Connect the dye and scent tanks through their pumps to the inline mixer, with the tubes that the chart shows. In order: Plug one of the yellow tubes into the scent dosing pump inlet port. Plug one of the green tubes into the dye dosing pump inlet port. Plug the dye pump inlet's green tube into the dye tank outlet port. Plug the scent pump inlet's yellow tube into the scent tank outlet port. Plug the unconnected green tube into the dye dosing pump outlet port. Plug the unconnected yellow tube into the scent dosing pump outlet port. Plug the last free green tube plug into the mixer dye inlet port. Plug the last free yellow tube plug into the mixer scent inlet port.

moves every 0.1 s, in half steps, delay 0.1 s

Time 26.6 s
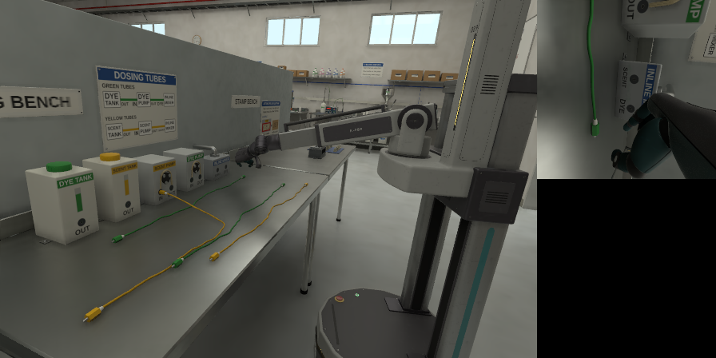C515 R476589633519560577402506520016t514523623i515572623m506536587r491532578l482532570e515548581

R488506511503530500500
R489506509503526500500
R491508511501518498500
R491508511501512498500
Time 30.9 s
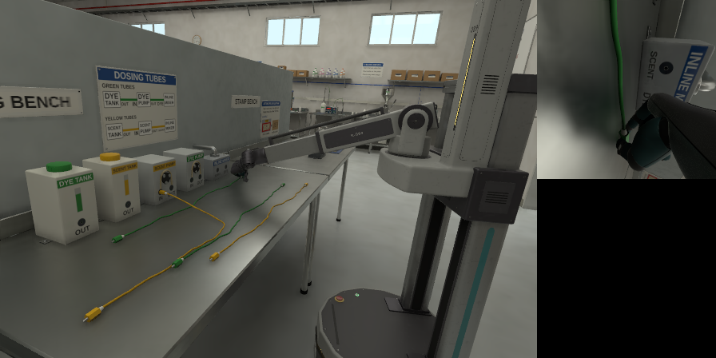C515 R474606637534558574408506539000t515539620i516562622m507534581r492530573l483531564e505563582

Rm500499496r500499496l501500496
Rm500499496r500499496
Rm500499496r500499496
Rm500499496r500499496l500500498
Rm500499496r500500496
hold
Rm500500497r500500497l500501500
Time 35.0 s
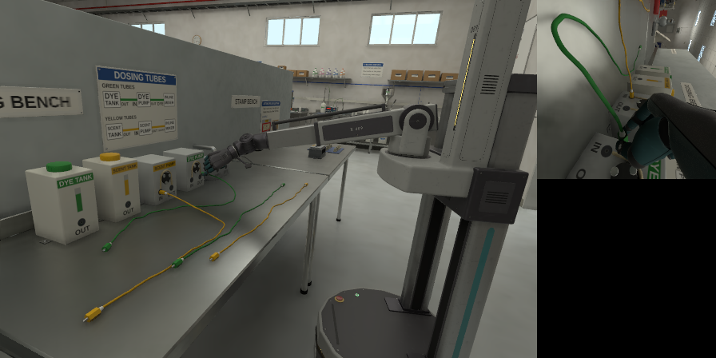C515 R437585570428562531461500408000t515538622i517561622m507532570r492528563l483531555e505545573

Rt506523489i503478492
Rt504516493i502485496
hold
Rt501516494
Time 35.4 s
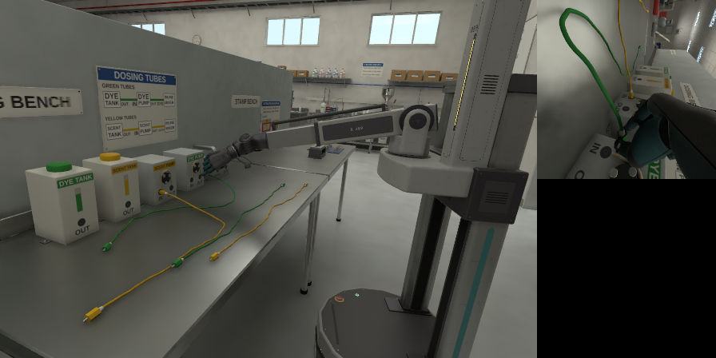C515 R437585570428562531461500408000t518538622i517561622m507532570r492528563l483531556e505545573

hold
hold
hold
hold
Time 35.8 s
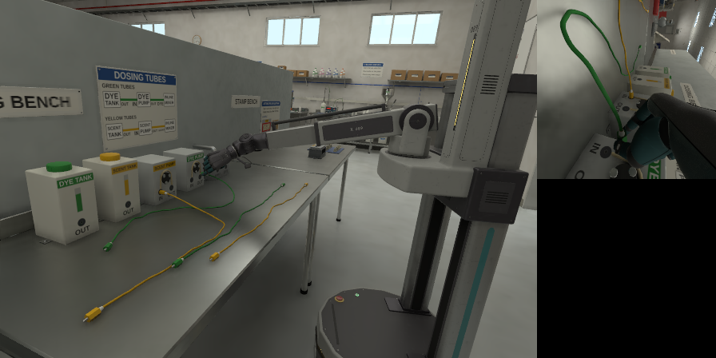C515 R437585570428562531461500408000t517536623i517560622m507532570r492528563l483531556e505545573

Rt501519492i501487496
hold
R496506502
R488520505
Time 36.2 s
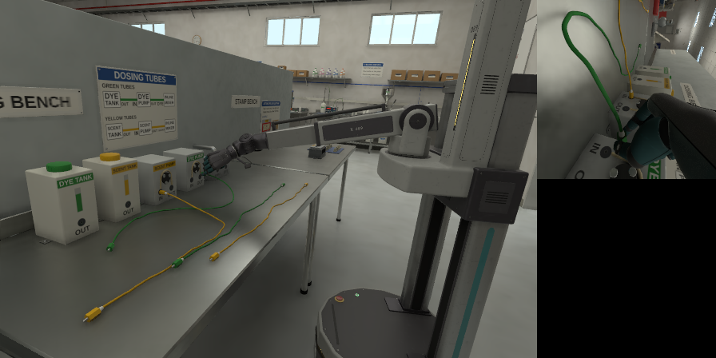C515 R437585570428562531461500408000t517536623i516560622m507532570r492528563l483531556e505546573

R478536510500500497500
R469546515498502496500
R466540516498502496500
R470520514t501521491i502485496
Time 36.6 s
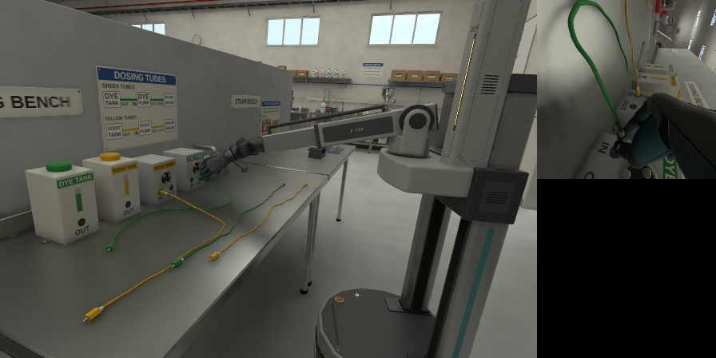C515 R431593572429563531460500408000t517536623i516560622m507532570r492528563l483531556e498553575

R478504510t501520491i502486496
R485498508t501519492i502487497
R488498505
R489498504i502486496
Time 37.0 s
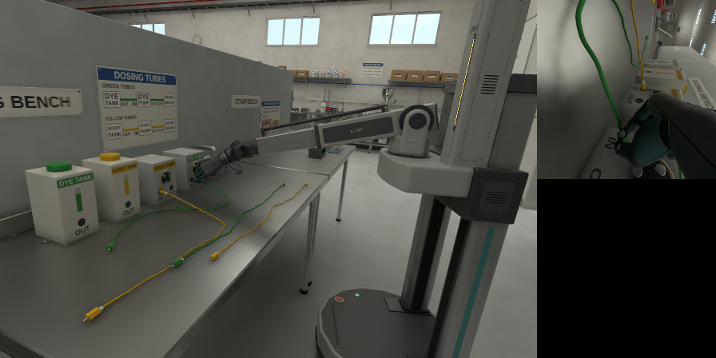C515 R427595574429564531460500408000t516537623i516561622m507532570r492528563l483531556e494553577

R492500504
Rt501520491i503484495
Rt501522489i504479493l501500501
Rt501525488i504475492
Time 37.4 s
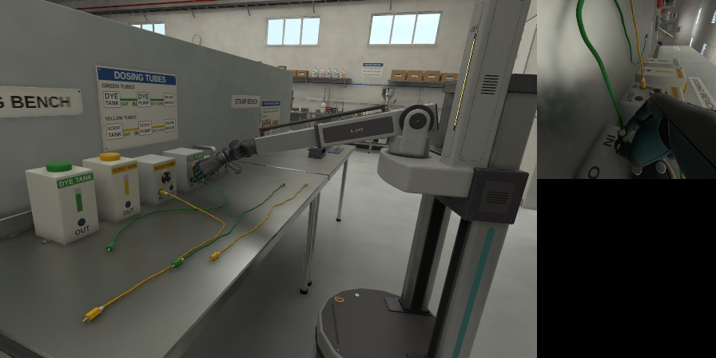C515 R426595575429564531460500408000t517538622i517562622m507532570r492528563l483531556e493553577

Rt502528486i504472489
Rt502530483i503468486
Rt503533481i503466484
Ri506466484
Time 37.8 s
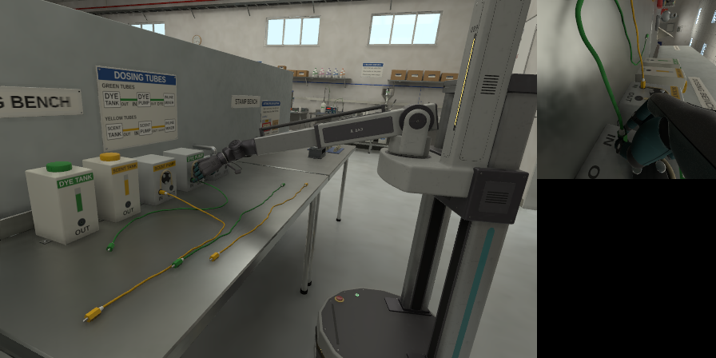C515 R426595575429564531460500408000t517538622i517561622m507532570r492528563l483531556e493553577

hold
R496500502500498500500
R493500505500492500500
R491500508500488500500
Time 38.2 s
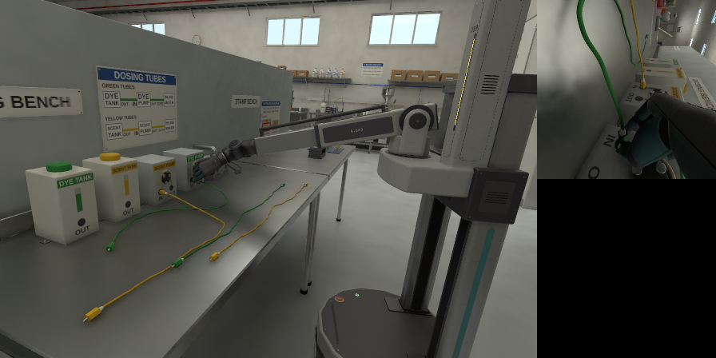C515 R426595575429564530461500408000t517538622i516561622m507532570r492528563l483531556e492553579

R488500508500488500500
R487500510500488500500
R487502510500488500500
R484502510500490500500
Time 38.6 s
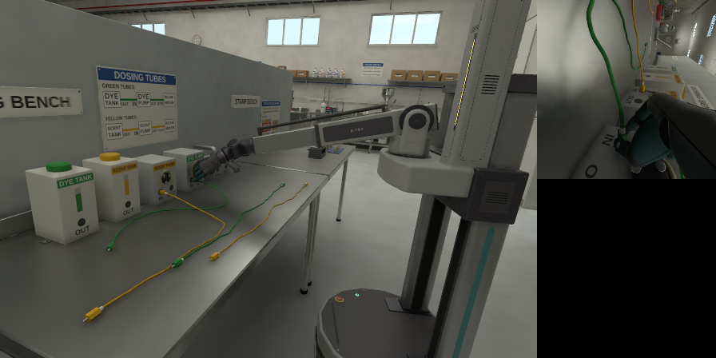C515 R425594575427564523470500404000t520539621i516562622m507532570r492528563l483531556e490553583

R482502509500492500500t498532482i506466485
R481502510t499532481
R478504510500498503500
R475504511
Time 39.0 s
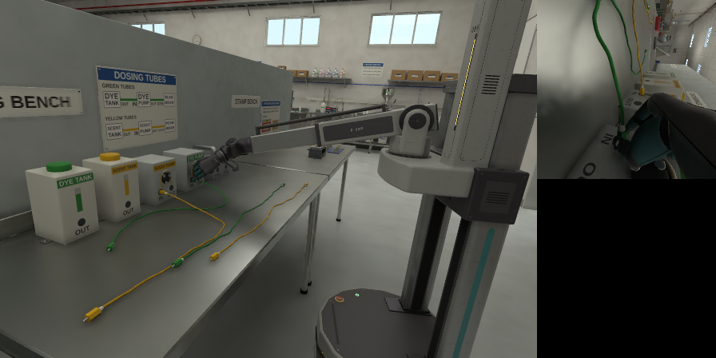C515 R424594576426564519476500403000t524540621i516562622m507532570r492528563l483531556e487553585

R499502502500500500500
hold
hold
hold
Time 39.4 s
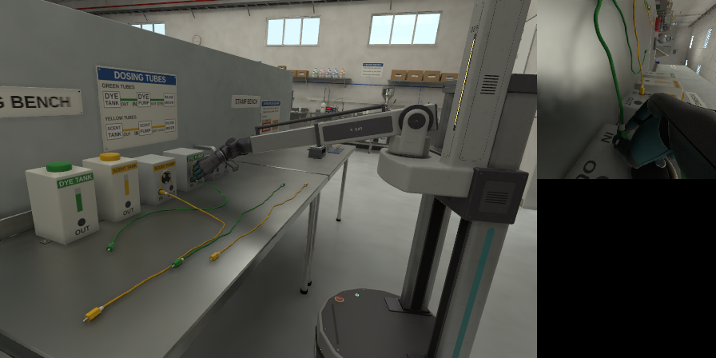C515 R424594576425564518476500403000t524541620i516563622m507532570r492528563l483531556e488553585

hold
Rt498531482
hold
R498502499
R501502498
hold
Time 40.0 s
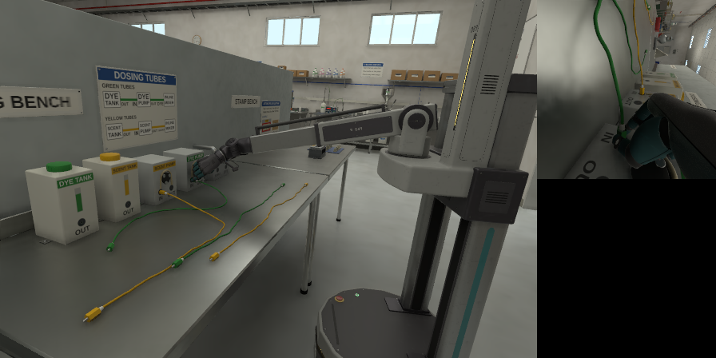C515 R424594576425564519476500403000t523541621i516563622m507532570r492528563l483531556e488553585

R503502497
hold
hold
R501500498
R500498503498494499500
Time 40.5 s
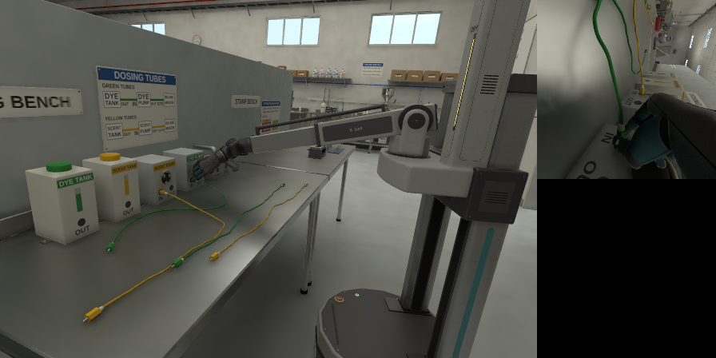C515 R424594576425564519476500403000t523541621i516562622m507532570r492528563l483531556e488553585

R498498506498486499500t500531481
R495498506500484500500t499529483i506468487
R492498506500486500500t498524488i505474491
R489500507500490500500t497526486i505470489
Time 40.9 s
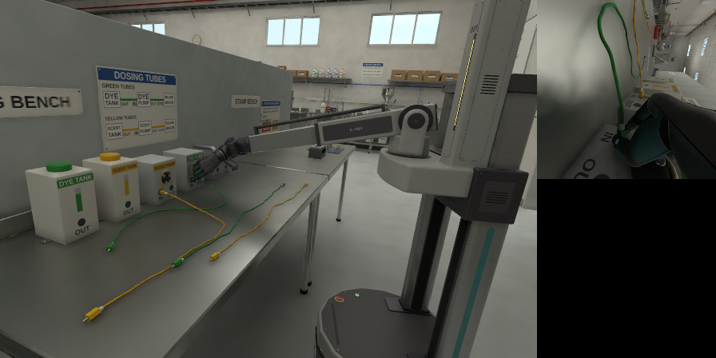C515 R424594576424564511485500401000t525541620i516563622m507532570r492528563l483531556e485553590

R488500505t497529483i506467486
R485500505t497529483i507464485
R482502506i507465485
R481502507t495529483
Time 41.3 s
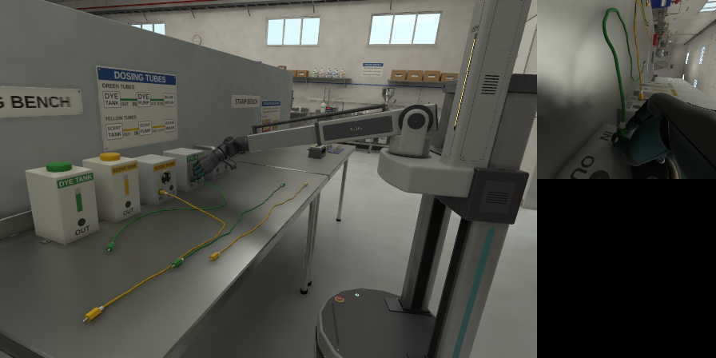C515 R423594577424564509488500401000t527543620i516563622m507532570r492528563l483531556e484552591

R481502507
R479504509
R497502500500500500500
R497500500500502500500
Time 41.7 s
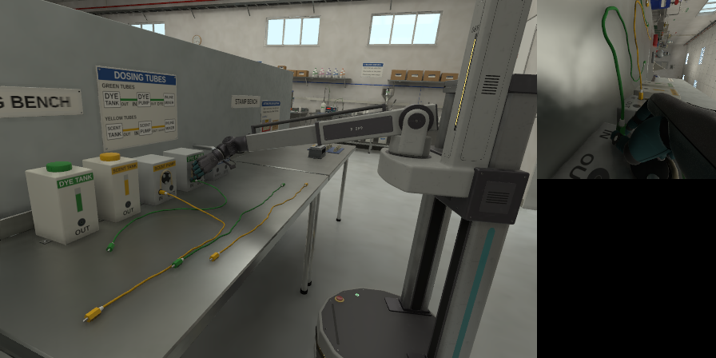C515 R422594577424565508489500401000t529544619i516563622m507532570r492528563l483531556e483552591

hold
hold
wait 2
R493498502
R493494502502502501500
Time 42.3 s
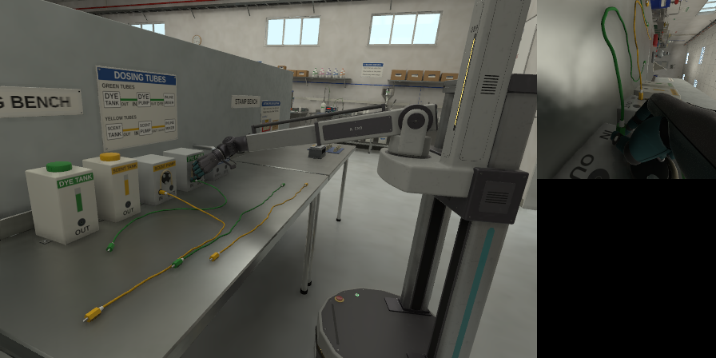C515 R422593577424565508489500401000t529544620i516562622m507532570r492528563l483531556e483552591

R492494504
hold
R492498504
hold
R492496504
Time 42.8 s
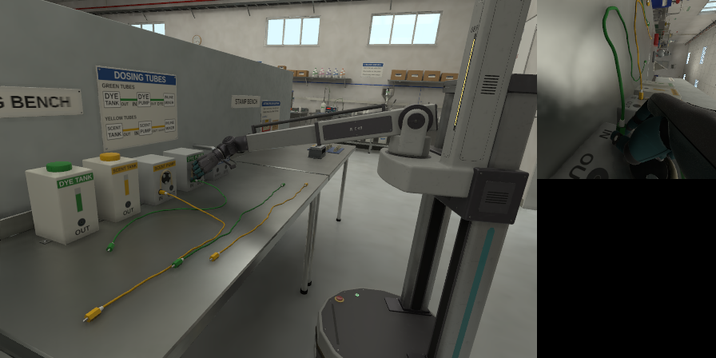C515 R422593577424565509488500401000t529544620i516562622m507532570r492528563l483531556e483552591

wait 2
R496496502
R498496499
R501496498
R501496498
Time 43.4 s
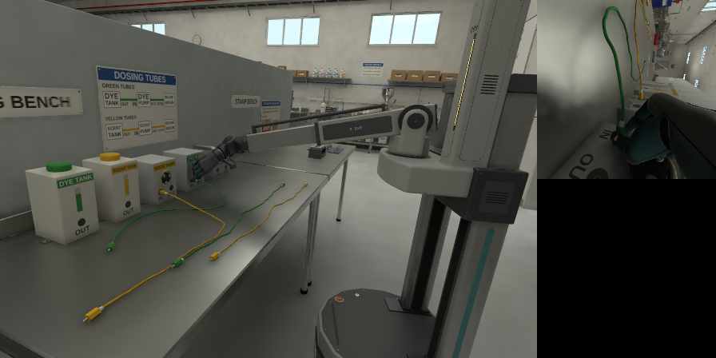C515 R423593577424564509488500401000t529543620i516562622m507532570r492528563l483531556e484552590

R501496498
hold
hold
R500498500
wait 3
Rt497518491i504479493
Rt499503499i501496499r500500499l500500501
R501496498t500499500i500501500r500501500l499500500
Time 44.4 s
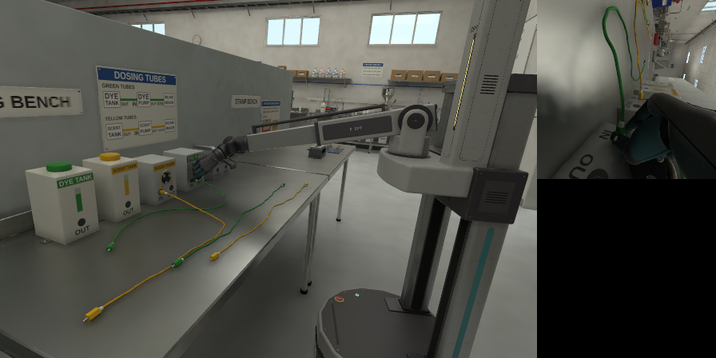C515 R423593577424564510488500401000t530542620i516563622m507532570r492528563l483531556e484552590

Rr499500500l501500500
Rt498500499i499501500r499500500l501500500
Rt499500499r500499500l501500500
Rt498498499i499504500
Rt493488501i500507501m500500503r500501506l500500506
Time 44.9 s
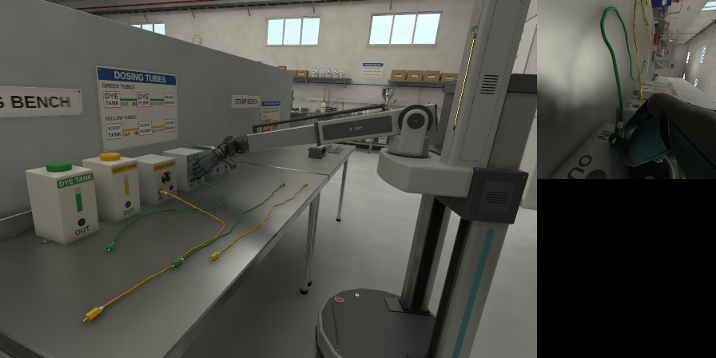C515 R423593577424564510488500401000t530539620i515565622m507532570r492528564l483531556e484551590

Rt490482501i500510500m500502510l500499507
Rt487483501i500507500m500501508r499501505l500500507
Ri500502500m499503511r499502507l500500506
Rt488488502i500499500r499502507l500502508
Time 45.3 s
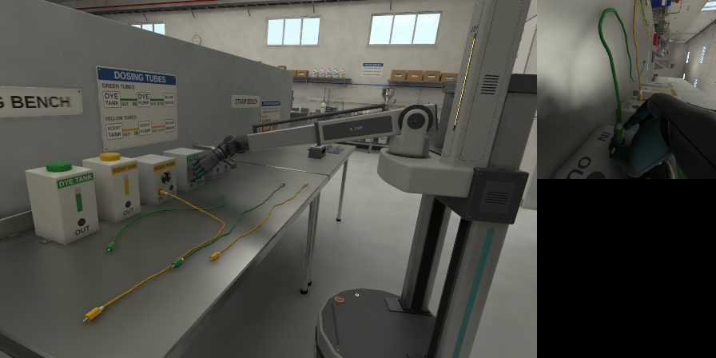C515 R423593576424564509488500401010t523529620i515573623m507533579r492530571l483530563e485551590

Rt486488502i500498500m499502507r500502506
Rt484488503m500501503r500501503
R496498505t483487503m500501503r500500501l500501502
R496496505t482487502m500501502l500501502
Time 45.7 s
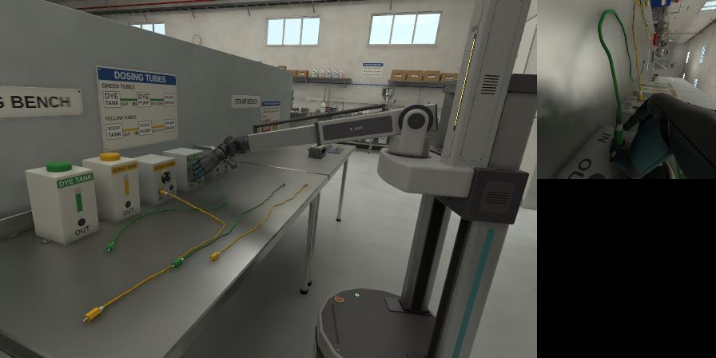C515 R424593576424565509488500401011t521527621i515571623m506535585r491532578l482532569e485551590

R496492505t481486501
R500484503t481486501
R508476499t481486501l500500501
R521468494t482487500
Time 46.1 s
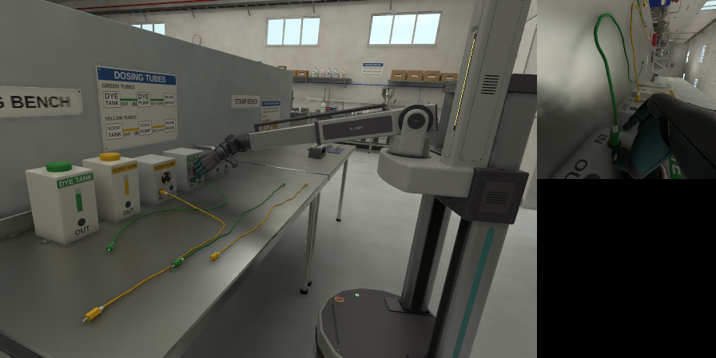C515 R426589575424565510487500401016t513523622i515571623m506536587r491531578l482532570e487549589

R539466486
R566464475t487493498
R587472466t505503500
R593478461t513509501
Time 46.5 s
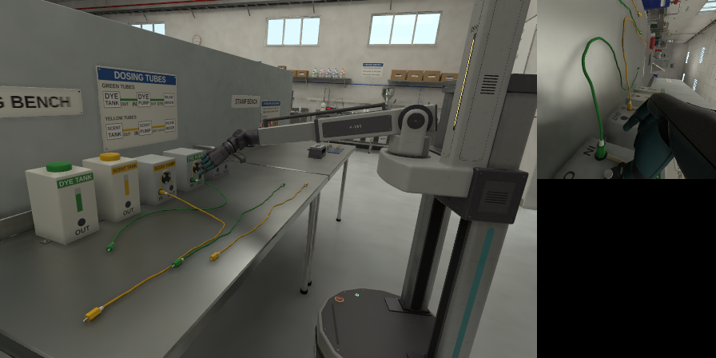C515 R439582570424564510487500401025t501514622i515571623m506536587r491531578l482532570e501542583

R593484461t514509501
R596486461t509507500
R596486461
R593486461
